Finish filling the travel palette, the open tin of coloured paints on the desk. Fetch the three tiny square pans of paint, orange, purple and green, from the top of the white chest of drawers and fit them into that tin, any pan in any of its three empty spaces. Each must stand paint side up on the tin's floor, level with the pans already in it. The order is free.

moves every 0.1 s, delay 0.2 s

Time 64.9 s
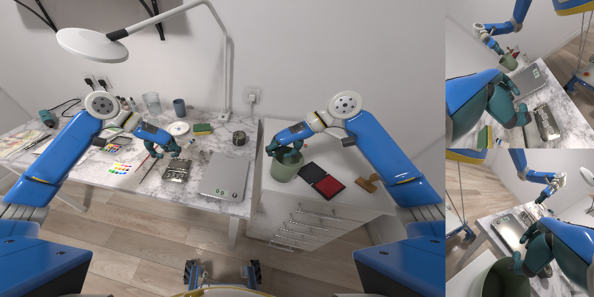C547 R544598326491600500400491501013t518528606i517567608m506544574e611589269 L450598327508600500400508502013t517473607i517433608m506456574e379588272 E500545

B500476504
B500483503
B500489502
hold
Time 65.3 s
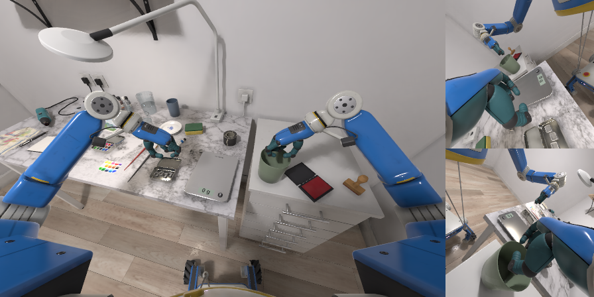C547 R544598326491600500400491501013t518528606i517567608m506544574e612589269 L450598327508600500400508502013t517473607i517433608m506456574e379588272 E500545

hold
hold
R506498508501502500500
R516499517502504500500
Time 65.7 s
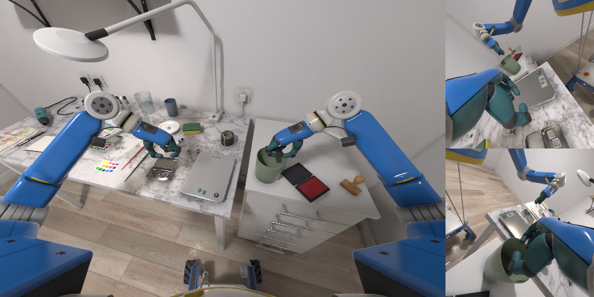C547 R544598326491600500400491501013t518528606i517567608m506544574e611589269 L450598327509600500400509502013t517473607i517433608m506456574e379588272 E500545

R524499526503504500500
R529499533503504499500
R532498538503504499500
R534500540503505499500
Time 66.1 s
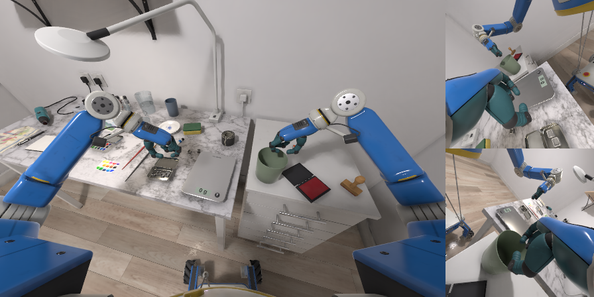C547 R550598332492600503401491505013t518528606i517567608m506544574e613588269 L450598327509600500400509502013t517473607i517433608m506456574e380588272 E500545

R535503541503505500500
R535507541503505500500
R533515538503504499500
R530523536503504499500
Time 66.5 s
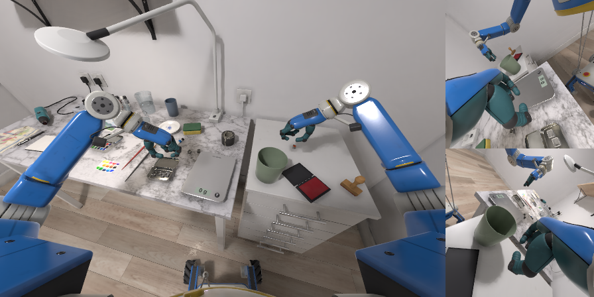C547 R564598349492599507401491511013t518528606i517567608m506544574e611584274 L450598327509600500400509502013t517473607i517433608m506456574e380588272 E500545

R526532531503505499500
R523537527503505499500
R519537522503505498500
R515532518504505499500
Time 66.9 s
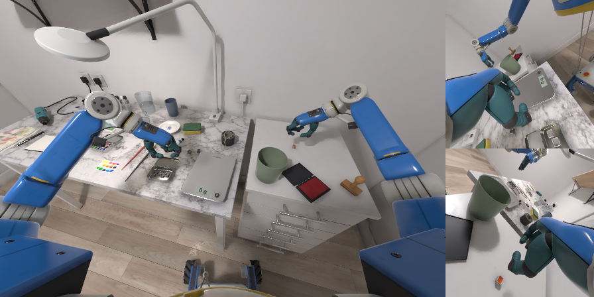C547 R577608364493599510402491517013t518528606i517567608m506544574e607582280 L450598327509600500400509502013t517473607i517433608m506456574e380588272 E500545

R511526513504505499500
R509519509503504499500
R505510505
hold
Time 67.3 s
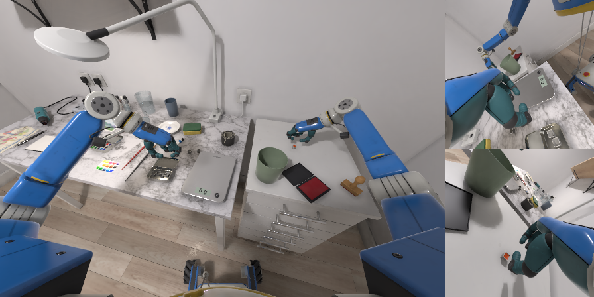C547 R584622372494599515403491523013t518528606i517567608m506544574e603585283 L450598327509600500400509502013t517473607i517433608m506456574e379588272 E500545

hold
hold
hold
hold
hold
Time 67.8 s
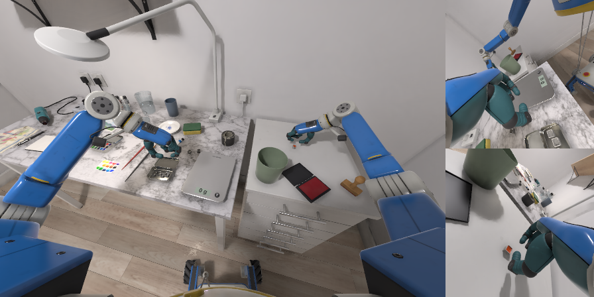C547 R586625374495599516403492525013t518528606i517567608m506544574e602585284 L450598327509600500400509502013t517473607i517433608m506456574e379588272 E500545

hold
R499506496
R498513494500499500500
R498514495
R499510498501499500500
hold
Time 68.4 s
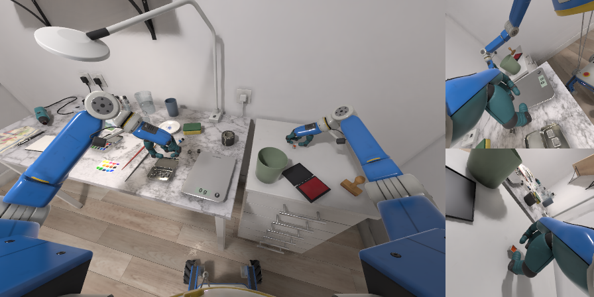C547 R585628373495599516403492524013t518528606i517567608m506544574e602587282 L450598327509600500400509502013t517473607i517433608m506456574e379588272 E500545

R499501499
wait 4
R500499499500501500500t500505500i501495500
hold
Ri501495500
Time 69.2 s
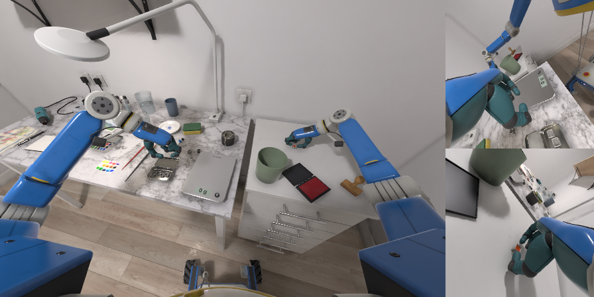C547 R585631372495599516403491523013t518528606i517567608m506544574e601588282 L450598327509600500400509502013t517473607i517433608m506456574e379588272 E500545

Ri500495500
Ri500495500
Rt500502500i500495500
Rt500499500i500499499
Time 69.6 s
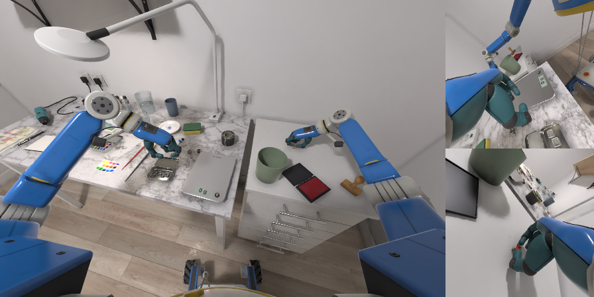C547 R585631372495599516403491524005t518533606i518561608m506544574e602588282 L450598327509600500400509502013t517473607i517433608m506456574e379588272 E500545

Rt500502499i500498498m500500498
R500499499t501502498m500500497
R500495499t501504498i501496498m500500497
R500490498t500504498i501495498m500500497
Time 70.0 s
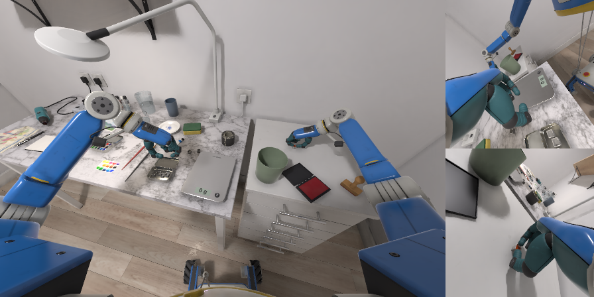C547 R585631372495599516403492524004t518532606i518559608m506544573e602588282 L450598327509600500400509502013t517473607i517433608m506456574e380588272 E500545

R500481499499498500500i501494498m500500497
R500473499498497500500t500505498m500500497
R500462500498496500500
R499454499498496500500t500506497i501493497m500500497
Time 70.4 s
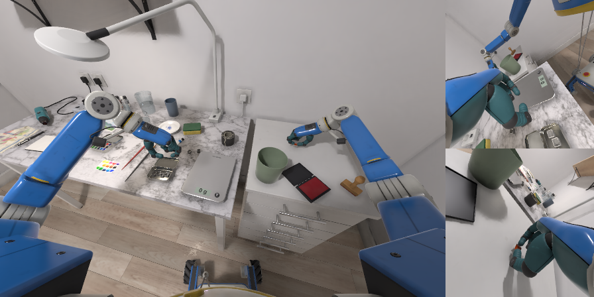C547 R585626372495599515403492523004t518533606i518559608m506544569e602587282 L450598327509600500400509502013t517473607i517433608m506456574e379588272 E500545

R498447498498496501500
R495447494497496501500m500500497
R485458482497496500500e508488497
R474471470498496500500m500501497
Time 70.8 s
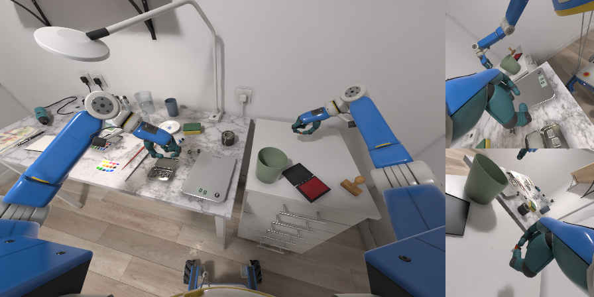C547 R585607372494599512402492518004t518533607i518559609m507544566e602579286 L450598327509600500400509502013t517473607i517433608m506456574e379588272 E500545

R468486460498496500500
R465494457497497501500
R464499456497497501500
R463500457497496501500
